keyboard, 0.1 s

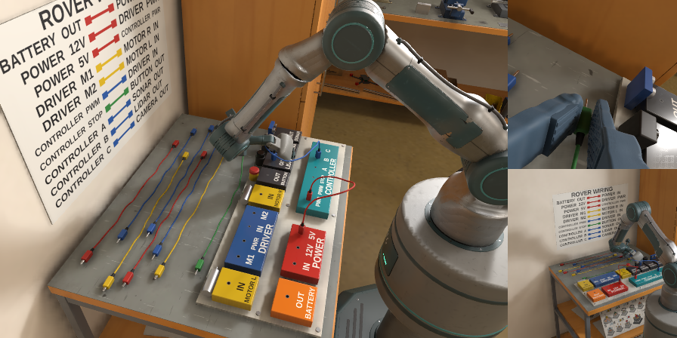R 18 676 943, 19 54 82, 98 -14 -14, 11. Base. Camera 726, 4 65 76, 100 -5 0

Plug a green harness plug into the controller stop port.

> r4 s2 x11
